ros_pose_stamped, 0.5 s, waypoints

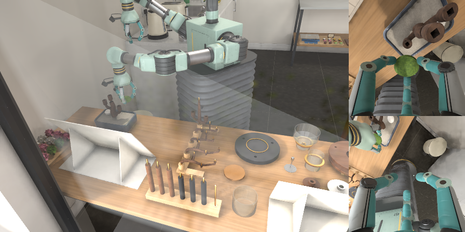R 401 -198 1160, 0 0 -100, -72 -70 -1, 46, tips 0 -31 147, 27 16 146, -27 15 147. L 545 -67 907, -1 0 -100, 50 -87 0, 51, tips 0 33 147, 29 -17 146, -30 -16 146. Base. Camera 858 1099 1577, -37 -73 -57, -86 50 -8
right_pose: {position: {x: 0.4006, y: -0.1980, z: 1.1600}, orientation: {x: -0.921, y: 0.390, z: -0.001, w: 0.003}}
right_gripper: {position: 0.0458}
right_thumb: {thumb_x: 0.0000, thumb_y: -0.0308, thumb_z: 0.1466}
right_index: {index_x: 0.0270, index_y: 0.0157, index_z: 0.1463}
right_middle: {middle_x: -0.0266, middle_y: 0.0152, middle_z: 0.1468}
left_pose: {position: {x: 0.5454, y: -0.0669, z: 0.9067}, orientation: {x: -0.966, y: -0.258, z: 0.002, w: 0.001}}
left_gripper: {position: 0.0511}
left_thumb: {thumb_x: 0.0000, thumb_y: 0.0328, thumb_z: 0.1465}
left_index: {index_x: 0.0294, index_y: -0.0172, index_z: 0.1461}
left_middle: {middle_x: -0.0297, middle_y: -0.0161, middle_z: 0.1463}
base: {forward: 0.0000, left: 0.0000, turn_left: 0.000}

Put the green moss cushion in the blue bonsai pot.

right_pose: {position: {x: 0.4003, y: -0.1979, z: 1.1599}, orientation: {x: -0.921, y: 0.389, z: -0.002, w: 0.002}}
right_gripper: {position: 0.0460}
right_thumb: {thumb_x: 0.0000, thumb_y: -0.0309, thumb_z: 0.1466}
right_index: {index_x: 0.0266, index_y: 0.0154, index_z: 0.1462}
right_middle: {middle_x: -0.0266, middle_y: 0.0151, middle_z: 0.1467}
left_pose: {position: {x: 0.5533, y: -0.0671, z: 0.8239}, orientation: {x: -0.966, y: -0.258, z: -0.002, w: -0.002}}
left_gripper: {position: 0.0361}
left_thumb: {thumb_x: 0.0000, thumb_y: 0.0272, thumb_z: 0.1451}
left_index: {index_x: 0.0216, index_y: -0.0127, index_z: 0.1439}
left_middle: {middle_x: -0.0216, middle_y: -0.0125, middle_z: 0.1439}
base: {forward: 0.0000, left: -0.0001, turn_left: -0.001}
